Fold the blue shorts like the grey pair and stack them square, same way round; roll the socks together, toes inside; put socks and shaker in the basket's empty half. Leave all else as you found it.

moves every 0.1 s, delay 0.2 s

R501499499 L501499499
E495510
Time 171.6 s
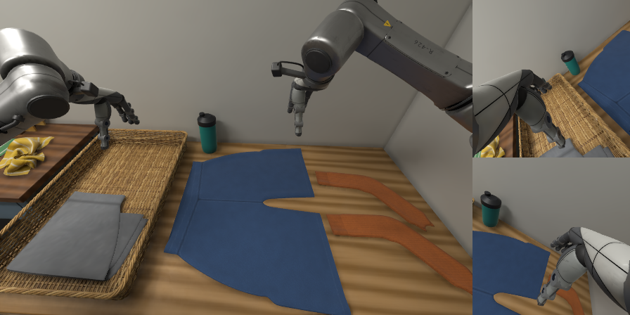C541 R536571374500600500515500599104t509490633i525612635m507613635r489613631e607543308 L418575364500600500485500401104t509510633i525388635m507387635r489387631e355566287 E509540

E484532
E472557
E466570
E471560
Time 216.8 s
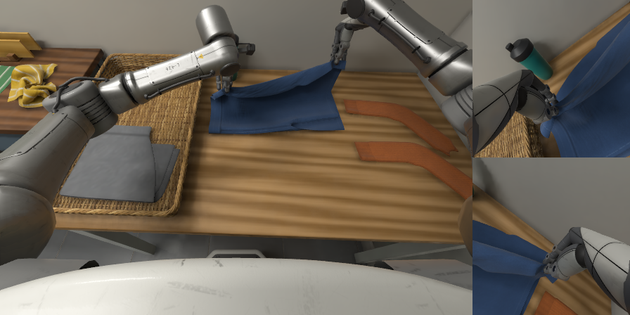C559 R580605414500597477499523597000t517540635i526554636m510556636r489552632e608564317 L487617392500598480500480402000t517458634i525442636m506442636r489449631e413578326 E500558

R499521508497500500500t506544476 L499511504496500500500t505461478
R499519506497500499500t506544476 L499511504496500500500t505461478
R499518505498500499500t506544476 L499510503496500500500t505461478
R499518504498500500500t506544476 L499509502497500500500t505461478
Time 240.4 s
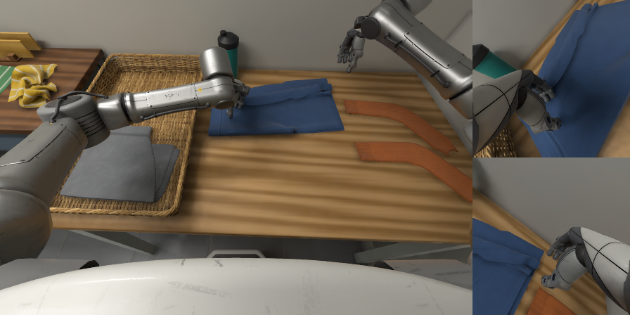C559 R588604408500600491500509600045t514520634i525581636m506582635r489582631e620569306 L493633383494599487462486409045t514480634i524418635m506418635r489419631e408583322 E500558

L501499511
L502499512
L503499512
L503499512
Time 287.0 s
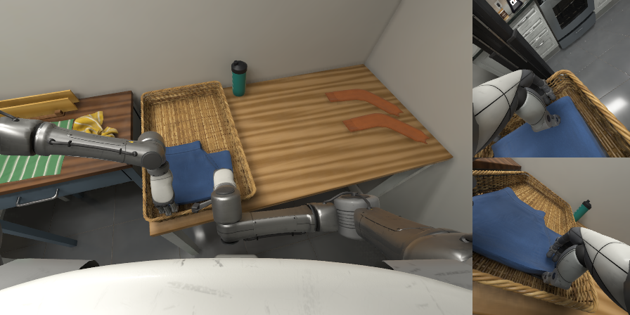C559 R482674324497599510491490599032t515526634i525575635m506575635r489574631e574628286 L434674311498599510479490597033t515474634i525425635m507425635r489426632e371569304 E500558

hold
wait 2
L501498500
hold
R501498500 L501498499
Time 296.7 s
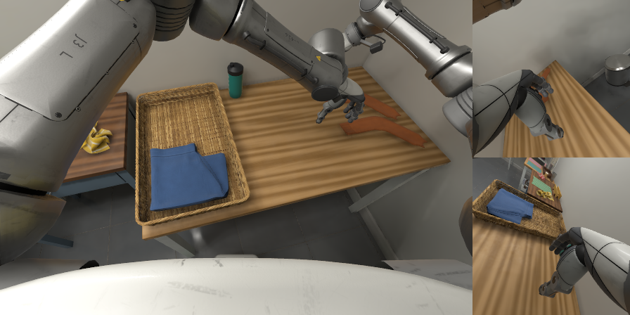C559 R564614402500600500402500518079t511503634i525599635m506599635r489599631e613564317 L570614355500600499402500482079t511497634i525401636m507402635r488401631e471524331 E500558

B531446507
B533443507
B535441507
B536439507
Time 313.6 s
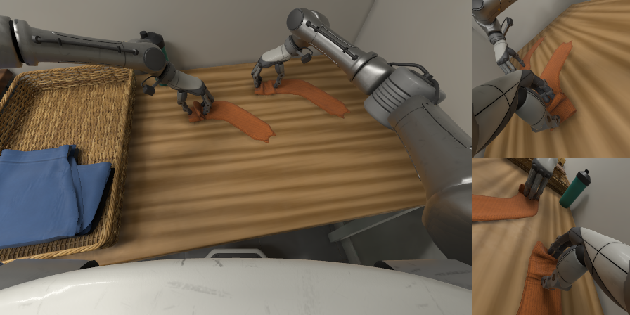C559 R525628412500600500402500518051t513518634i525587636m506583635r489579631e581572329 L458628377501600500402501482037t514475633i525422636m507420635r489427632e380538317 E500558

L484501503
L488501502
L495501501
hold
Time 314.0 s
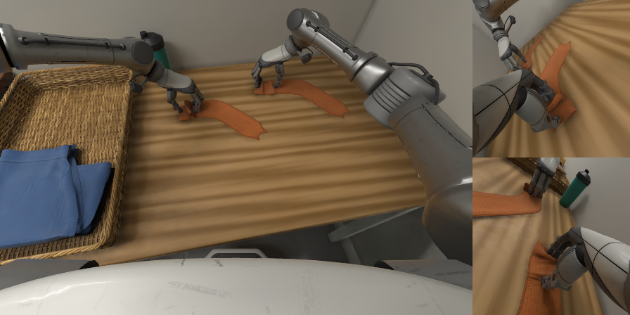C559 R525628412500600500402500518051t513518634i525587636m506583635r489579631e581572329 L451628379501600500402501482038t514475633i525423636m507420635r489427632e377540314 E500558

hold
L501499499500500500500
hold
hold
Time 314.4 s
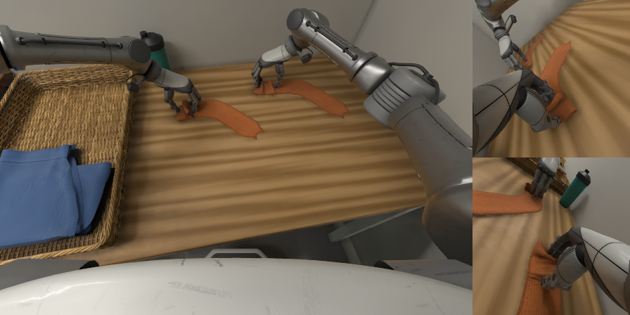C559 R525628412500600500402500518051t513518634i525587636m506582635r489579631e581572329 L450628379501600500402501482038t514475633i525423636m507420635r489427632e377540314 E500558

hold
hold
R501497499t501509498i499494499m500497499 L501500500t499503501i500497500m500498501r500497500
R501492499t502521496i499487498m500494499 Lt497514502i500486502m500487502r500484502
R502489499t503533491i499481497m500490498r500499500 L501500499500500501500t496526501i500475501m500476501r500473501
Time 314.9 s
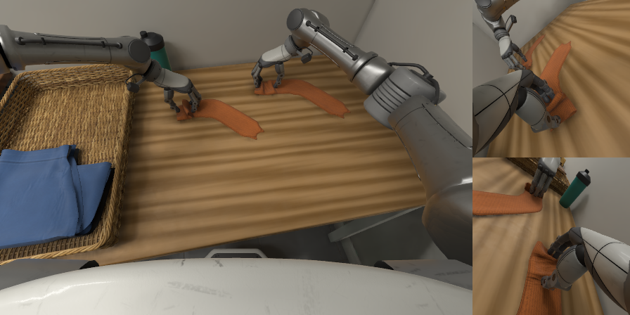C559 R525628412500600500402500518048t513519634i525585636m506582635r489579631e581572329 L450628379501600500402501482038t514476634i525423636m507420635r489426632e377540314 E500558

R501487498t502524493m500491498r500497500 Lt496528499i500472499m500474499r500469499
R501487498t499508498i500494499m500494499r500494500 Lt497523497i500477497m500478498r500479498
R501487499t495475506i501512502m500507502r500503500 Lt498512498i500484497m500485498
R501489499t495472507i501514503m500510503r500506500 Lt500503500i500494499m500491499
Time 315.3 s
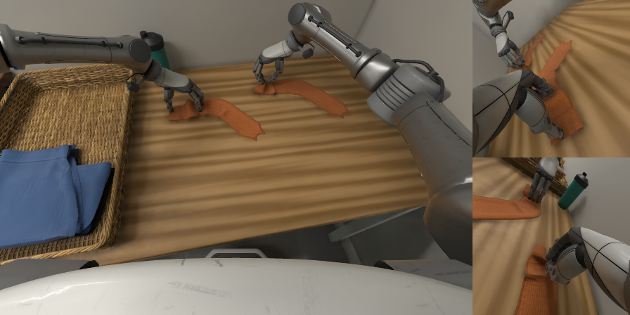C559 R525623412500600500402500518005t519548627i524567633m506571633r489576631e582570329 L450628379500600500402500482095t510505634i525393636m507393635r489394632e377540314 E500558

R500493498m500509502 Lt500498500i500502500r500499500
Lt500493502i500506502m500501501r500501500
Lt500484503i499510503m500507501r500503500
Lt500473503i499515504m500512502r500504500
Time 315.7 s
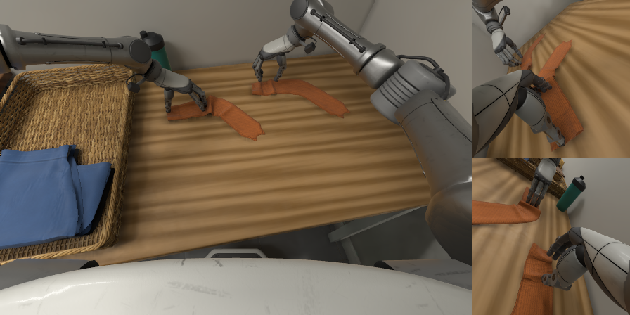C559 R525621412500600500402500518044t514521634i525581636m506581636r489581631e583568329 L450628379500600500402500482103t509507634i525390635m507385634r489391631e377539314 E500558

Lt500471502i499517503m500512501
Lt499478500
Lt498491499i500505500m500503500r500501500
Lt497503499i500498499m500499500r500502500
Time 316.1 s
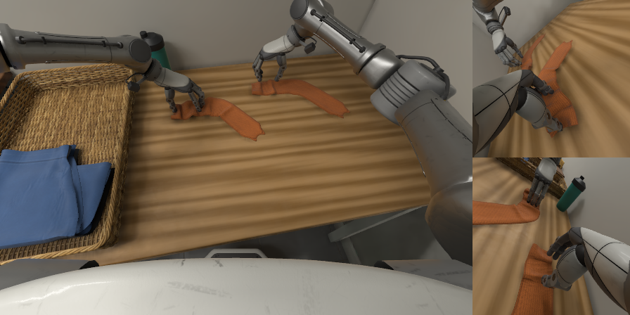C559 R525621412500600500402500518045t514520634i525581636m506581636r489582631e582569329 L450628379500600500402500482062t513481637i524406639m507398636r489395631e377539314 E500558

Lt497510498i500495498r500503500
Lt497513498i500494498r500504500
Lt497512498r500504500
Lt498507499i501499499m500501500r500505500
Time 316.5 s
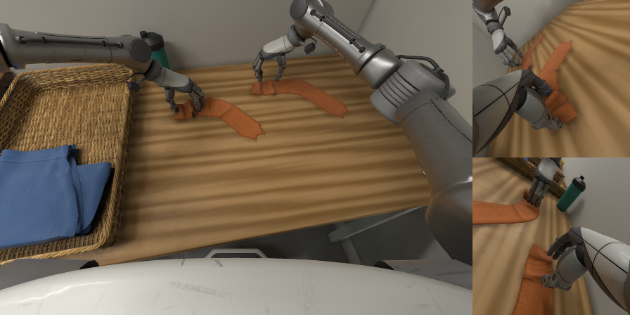C559 R525621412500600500402500518045t514520634i525581636m506581636r489582631e582568329 L450628379500600500402500482070t512486636i524403637m507398636r489398631e377539314 E500558

Lt499503499m500501499r500504500
hold
R502497498500501500500 L500499499500500500500t499502500m500501500r500502500
R504494498500502500500 L500496499500500499500m500502500r500503500
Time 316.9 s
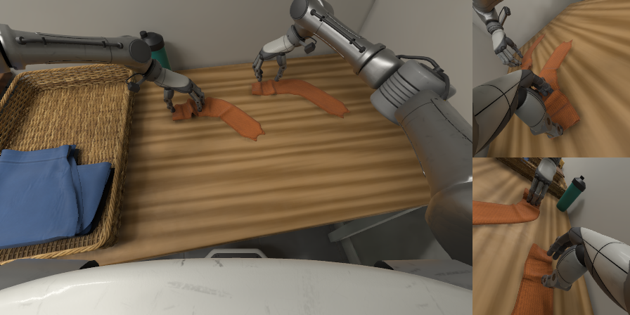C559 R525621412500600500402500518045t514520634i525581636m506581636r489582631e582568329 L450628379500600500402500482077t511493634i525401636m507399635r489403631e377539314 E500558

R507491497500503500500 L500493498501500498500
R509490496500504500500 L500492498501500497500
R512489495501504500500 L501491499501500497500t499505499i500496499m500498500r500492500
R516490494501504500500 L501491500501500497500t499508499i500493499m500494500r500488500
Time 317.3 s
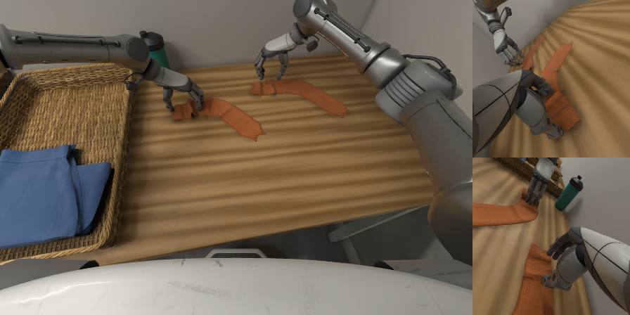C559 R527618411500600500403500522045t514520634i525581636m506581636r489582631e586568328 L450626378503600500402503482078t511495635i525402636m507400635r489406631e376539313 E500558

R515492493500504501500 L501493499501500497500t498511499i500490499m500491500r500487500
R509495495 Li500493500r500492500
hold
hold
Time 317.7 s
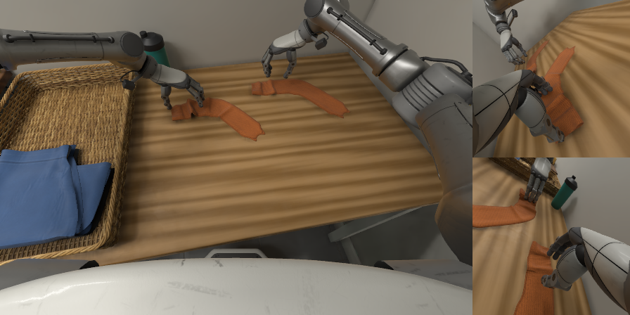C559 R532615409500600500404500527045t514520634i525581636m506581636r489582631e593568325 L450624379507600502402507482098t509506634i525392635m507392635r489392632e374540312 E500558

R512498493500503500500 L502497499500500499500
R525497487500506500500 L505494498501500497500
R534497484500507500500 L508493498501500496500
R537497482500508500500 L508493498501500496500
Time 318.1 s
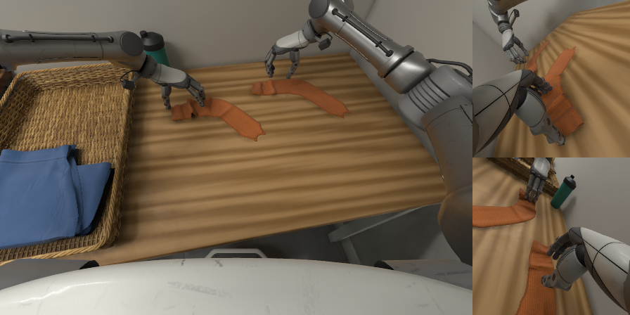C559 R537614407500600500405500531045t514520634i525581636m506582636r489582631e599568322 L452623378509600502402509482100t509507633i525391635m507391635r489391632e374540311 E500558

R539498482500510500500 L507495499501500495500
R540498481500511500500 L507495499501500494500
R539498481500511500500 L507496498501500494500
R538498481499511500500 L506496499501499494500
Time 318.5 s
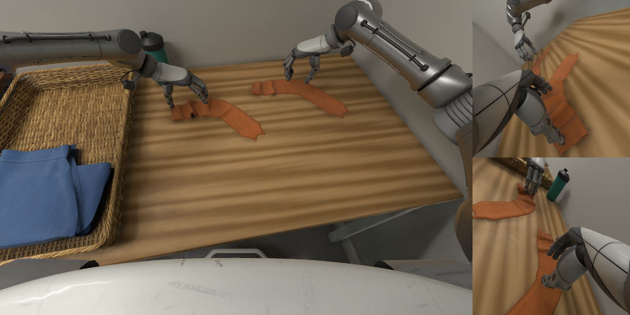C559 R553614400500600501410500544045t514520634i525581636m506582636r489582631e614570312 L455621378516599503403516482100t509507633i525391635m507391635r489391632e372542310 E500558

R535499482499512500500e526495475 L505498498501499494500
R532499484500512500500 L503499499501500494500
R527499485500510500500 L503500499501500495500
R524501487499509500500 L502502499500500497500
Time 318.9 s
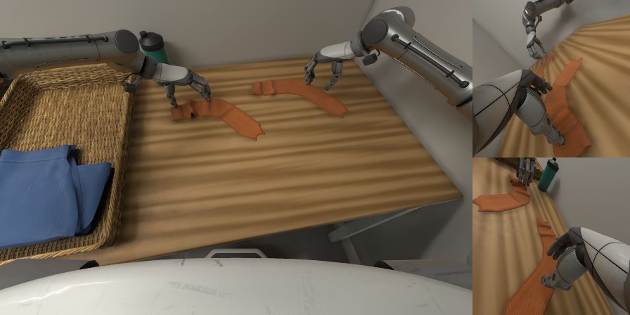C559 R568613393500600501419500559045t514520634i525581636m506582636r489582631e626568300 L457620379524597505405525482100t509507633i525391635m507391635r489391632e371546309 E500558

R521502488499507500500 L502503499
R517503490500505500500 L501505499
R514504491500504500500 L501506499
R511504492500503500500 L501506499
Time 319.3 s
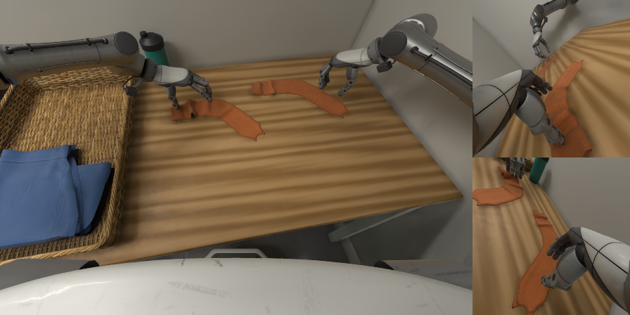C559 R578614388500600500426500567045t514520634i525581636m506582636r489582631e632567292 L458622379527596505406527482100t509507633i525391635m507391635r489391632e371549309 E500558

R509504494500503500500 L500506499
R505503496500503500500 L500505499
R502502497 L500503499
hold
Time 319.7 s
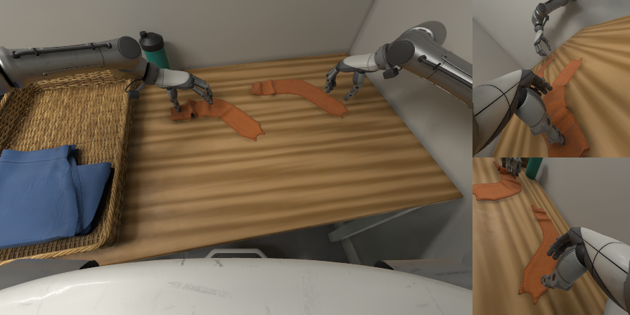C559 R581616386500600500429500571045t514520634i525581636m506582636r489582631e635567289 L458624379527596505405527482100t509507633i525391635m507391635r489391632e372551310 E500558

Lt500499500
hold
R500499499
hold
hold
R501499499 L501499500
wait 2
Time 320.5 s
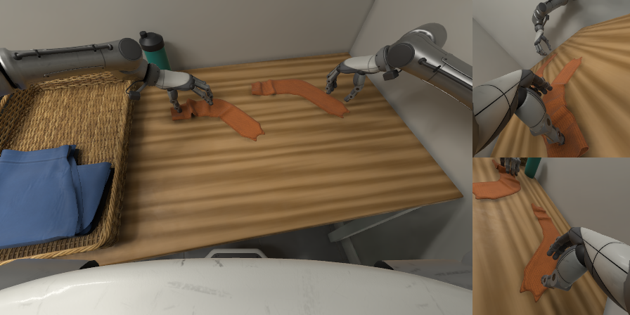C559 R582617386500600500430500571045t514520634i525581636m506582636r489582631e635567289 L459625379527596505405527482099t509506633i525391635m507391635r489391632e372551310 E500558

R499499499
hold
L497500498
L493500497e498501498
L489500496e496502496
L487501496501500499500t500501500e495502495
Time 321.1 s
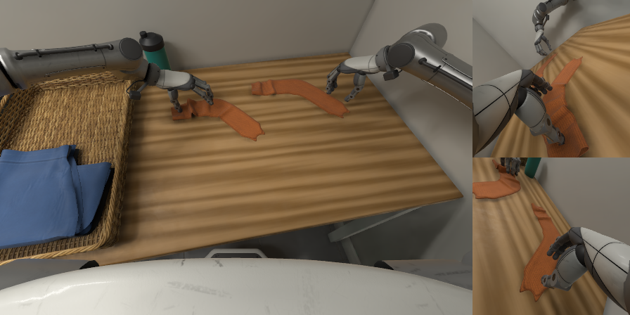C559 R582617386500600500430500571045t514520634i525581636m506582636r489582631e635567288 L458625379527596505405527482099t509506634i525391635m507391635r489391632e371551309 E500558

L486501496
L485501496
L484501496t500502500
L484501496t500503500
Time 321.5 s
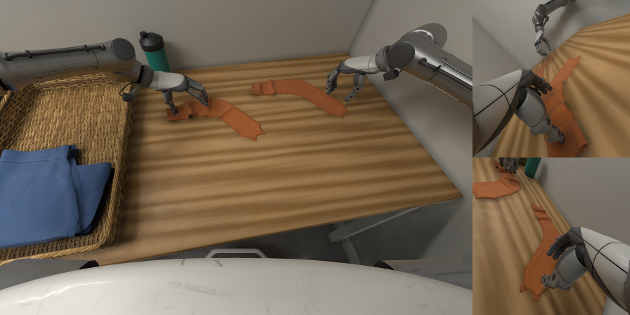C559 R582617386500600500430500571045t514520634i525581636m506582636r489582631e635567289 L453625378527596506406528482098t509505634i525391635m507391635r489391632e368551306 E500558

L484501496
L485501496
L486501497t500503499
L487501497
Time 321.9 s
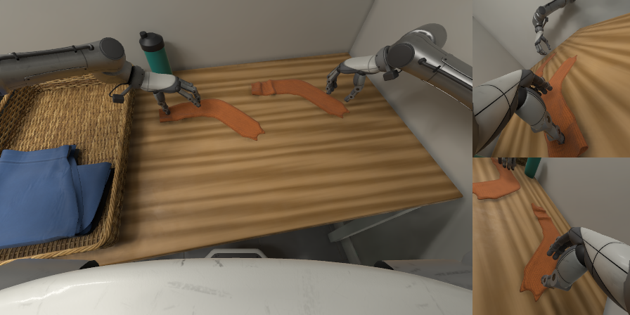C559 R582617386500600500430500571045t514520634i525581636m506582636r489582631e635567289 L446625376527596506406528482098t509506634i525391635m507391635r489391632e365551303 E500558

L490501498
L495501498t500503499
hold
hold
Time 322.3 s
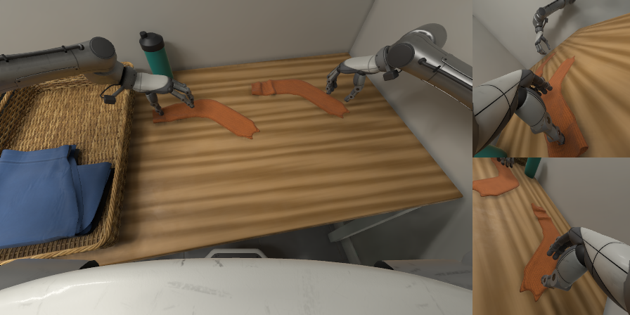C559 R582617386500600500430500571045t514520634i525581636m506582636r489582631e635567289 L442625376527596506406528482099t509506634i525391635m507391635r489391632e363552301 E500558

L500501499t500502499
Re497507502
Re492522502
Re488534501
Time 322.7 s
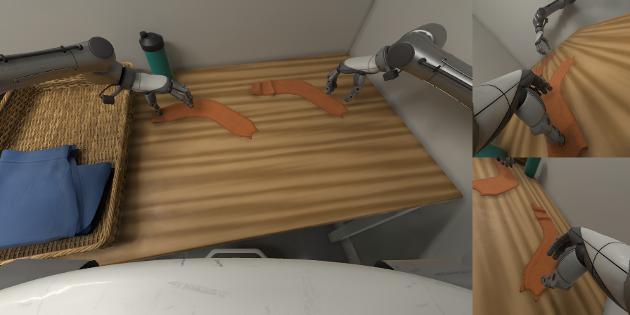C559 R582617386500600500430500571045t514520634i525581636m506582636r489582631e635568289 L442625376527596506406528482100t509507633i525391635m507391635r489391632e363552301 E500558

Re484537503
Re481537504 Lt500501500
R499499500e478537505
Re481528505
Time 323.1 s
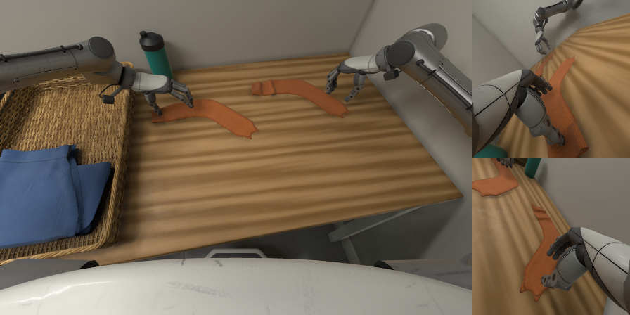C559 R582617386500600500429500571045t514520634i525581636m506582636r489582631e629582288 L442625376527596506406528482100t509507633i525391635m507391635r489391632e363552301 E500558

hold
R500499499 Lt500500501
hold
hold
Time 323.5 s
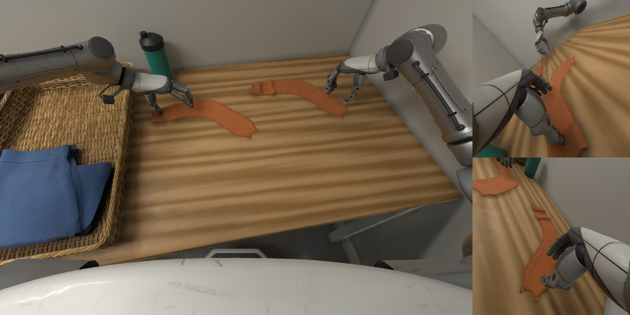C559 R582617386500600500430500571045t514520634i525581636m506582636r489582631e625589289 L442625376527596506406528482100t509507633i525391635m507391635r489391632e363551301 E500558

Rt500502500i500498500m500499500 L501496499500500501500i500501500m500501500
Rt501505500i500496500m500495500r500496500 L501491500499500502500t501497500i500504500m500505500r500503500
R501499499t501511499i499494499m500497499 L503486501499499503500t501493500i500508500m500508500r500507500e504485506
Rt500501500i500498500m500499500r500499500 L504483501499499504500t502490500i500510500m500510500r500510500
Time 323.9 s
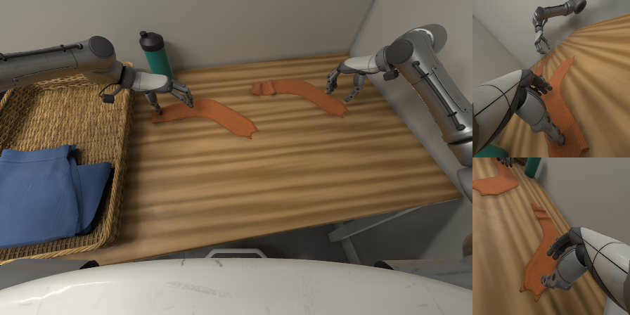C559 R582617386500600500430500571042t514522634i525579636m506580636r489581631e625589289 L442624376525597505405526482097t509506634i525393635m507393635r489391632e364550301 E500558

R501499498t500503499i500497499m500498499r500499500 L506484501499499505500t502491500i500510500m500511500r500511500
R501499498t500497500i500501500m500498500 L506486502499499505500t502491500i500510500m500511500r500511500
R501500498 L509489504499499504500t502490500i500511500m500511500r500511500
R501500498 L512491505499498503500t502490500i500511500m500511500r500511500
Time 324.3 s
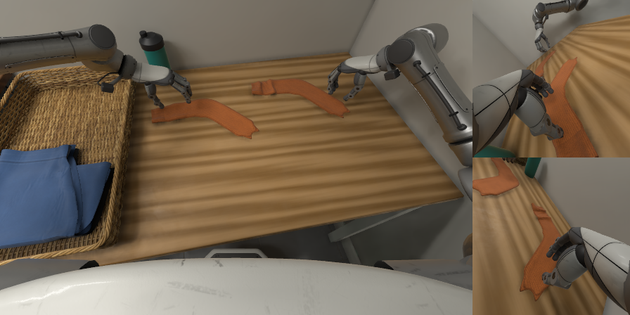C559 R583617386500600500430500571034t515526633i525576635m506577635r489578631e625589289 L444617377519598504404519480073t511495634i525405636m507406635r489404632e365542304 E500558

R501500498 L518493507499498503500t502490500i500511500m500511500r500511500
R501500498 L524493510500498503500t502491500i500511500m500511500r500511500
R502501498 L530494513500497503500t502491500i500505500m500505500r500505500e525491523
R502501498 L535494514499496503500t500501500i500501500m499500500r500505500
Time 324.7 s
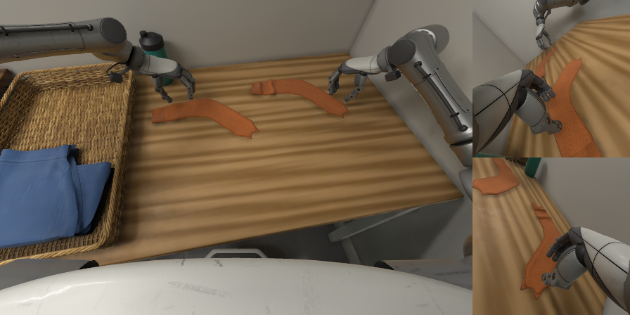C559 R583617385500600500430500571036t514525634i524577635m506576635r489578631e626589288 L451614380514599503404514477047t513482634i525419636m507420635r489418632e371539309 E500558

R502501497 L539494516499497503500t500491499i499507499m500503500
R501502497 L541495517500497503500t500500499i500502500m500502500r500502500
R501502497 L542496517500497503500t501496500e539495525
L542497517500496503500t501489498i500505499m500504499e542493524
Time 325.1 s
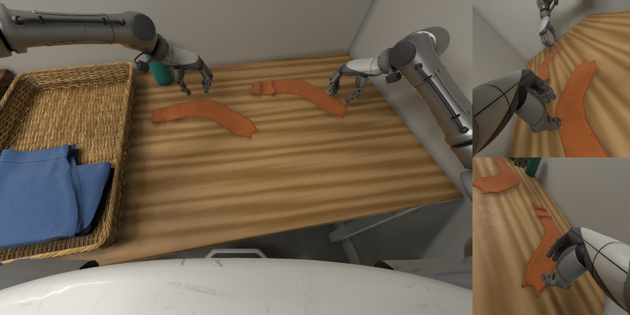C559 R584618385500600500430500571036t514525634i524577635m506576635r489578631e626590287 L466613387510600501404510472035t514476634i524426635m506423635r489423632e383535319 E500558

R501500497 L540498516500496503500t500500501i500499500m500499500e541496521
R501501497 L538499515501497502500t500501500m500499500e539500518
L537500515501498502500t499505501e539505516
R500501498 L538502515500498501500e542507515
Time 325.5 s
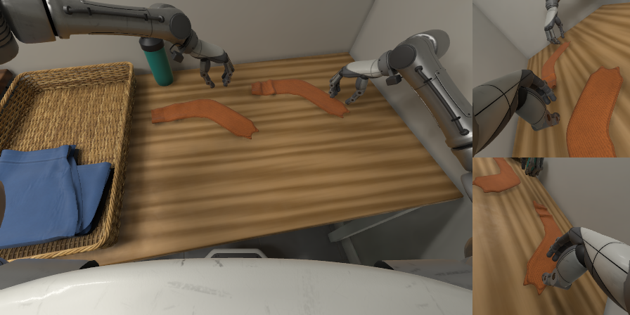C559 R584619384500600500430500571036t514525634i524577635m506576635r489578631e626590286 L483612395505600501406505468033t515474634i525425635m506424635r489423632e400533328 E500558

R500500498 L538503515500497501500
R501501497 L538504515500497501500
L536505513501498501500
R500501497 L532506512501498501500
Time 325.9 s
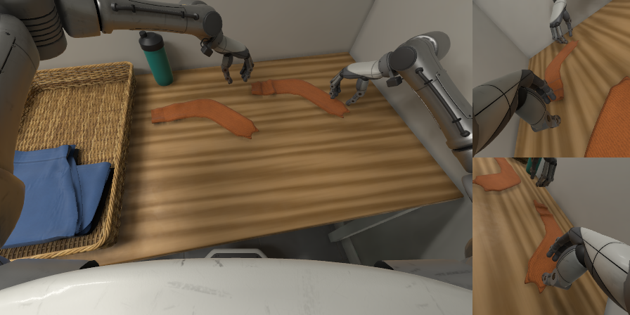C559 R585620383500600500430500571036t514525634i524577635m506576635r489578631e627590285 L500614402503600500407503464036t514475634i525424635m506423635r489423632e417535334 E500558

R500501498 L527506510500497501500
R500501498 L523507508
R500501498 L517507505501498501500
R499502498 L511507503501498501500
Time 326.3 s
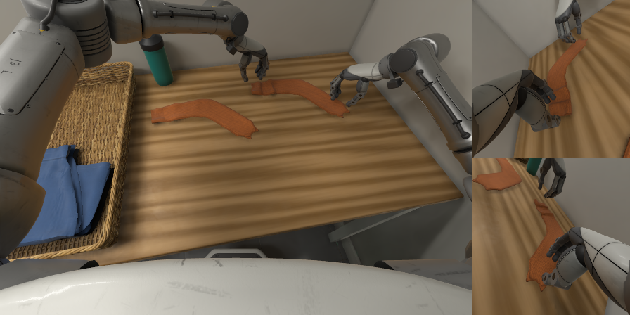C559 R585621383500600500430500571036t514525634i524577635m506576635r489578631e627591285 L512617407501600499408501461036t514475634i525423635m506423635r489423632e432541336 E500558

R499502498500501500500 L507506502e517506500
R499503498 L505507501
R500503499 L504507500
R500504499 L502508499
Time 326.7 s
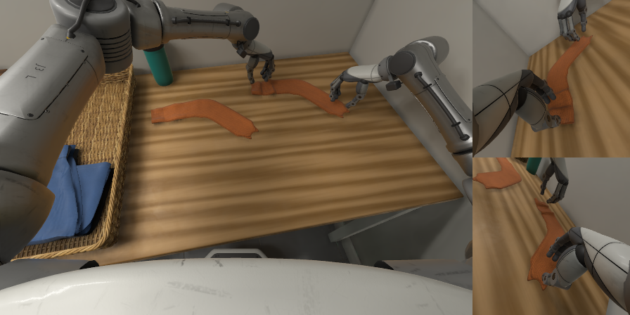C559 R585622382500600500430500572036t514525634i524577635m506576635r489578631e627591284 L516620409500600500408500460036t514475634i525423635m506423635r489423632e438543336 E500558

R499503499501501499500 L501507499
R499503499 L500506499
R500501499500501500500 L499504498
hold
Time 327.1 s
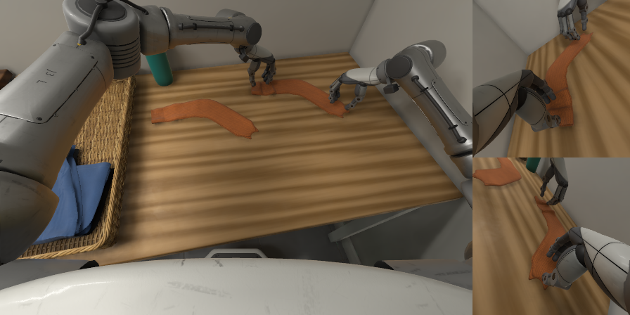C559 R585624382501600500431500572036t514525634i524577635m506576635r489578631e626592283 L517624409500600500408500460036t514475634i525423635m506423635r489423632e440546336 E500558

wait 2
L499498499
hold
R498498499
hold
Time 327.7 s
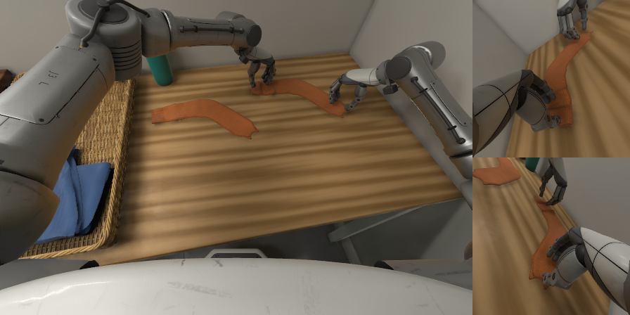C559 R586625382500600500431500573036t514525634i524577635m506576635r489578631e626593283 L517624409500600500408500460036t514475634i525423635m506423635r489423632e440546336 E500558

hold
hold
R499501499 L499501498
R499505499 L499504498
R499508499 L499505498
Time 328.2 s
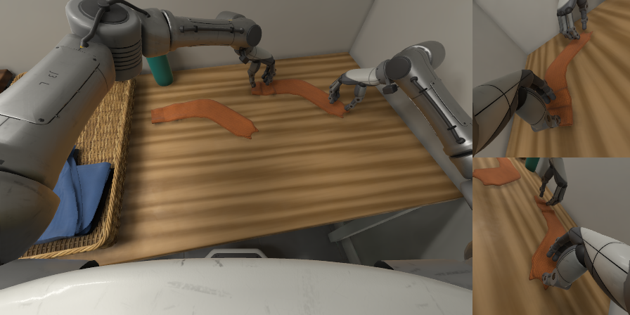C559 R585624382500600500431500572036t514525634i524577635m506576635r489578631e626593283 L517624409500600500408500460036t514475634i525423635m506423635r489423632e440546336 E500558

R499506499 L499503498
R499503498 L499502498
L499501498
R500500499 L499501499
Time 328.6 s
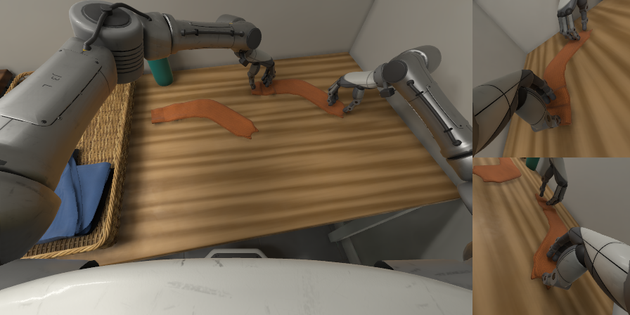C559 R585628382500600500431500572036t514525634i524577635m506576635r489578631e626594283 L517627409500600500408500460036t514475634i525423635m506423635r489423632e440548336 E500558

hold
R499500499 L499500498
R499500499
R499500499 L499500498
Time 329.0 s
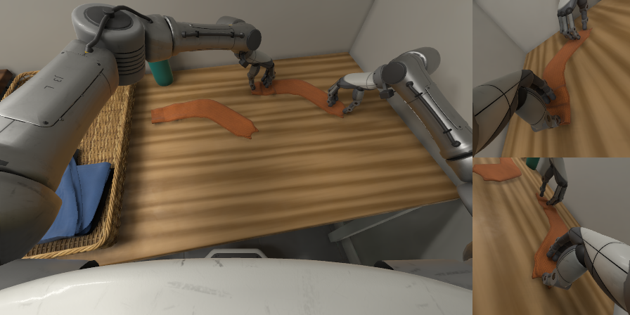C559 R585628382500600500431500572036t514525634i524577635m506576635r489578631e626594283 L517627409500600500408500460036t514475634i525423635m506423635r489423632e441549336 E500558

hold
R499500499r500499500 L499500498
R499501499t500506500i500497500m500498500r500495500 L499500498
Rt501512498i500494499m500497499r500494500
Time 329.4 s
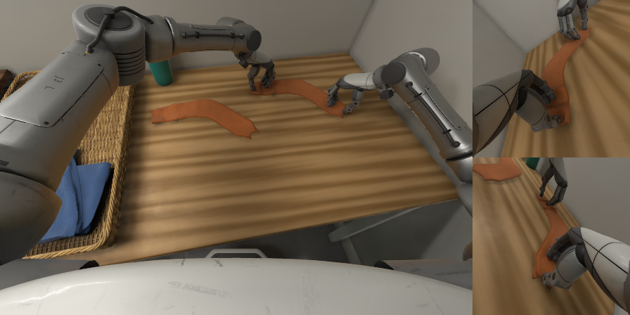C559 R585628382500600500431500572036t514525634i524577635m506576635r489578631e626594283 L517628409500600500408500460036t514475634i525423635m506423635r489423632e441549336 E500558

Rt501514497i500492498m500496499
Rt500508498i500494499r500496500
Rt499500500i500498500m500498500
Rt498496502i500501501m500499501r500497500
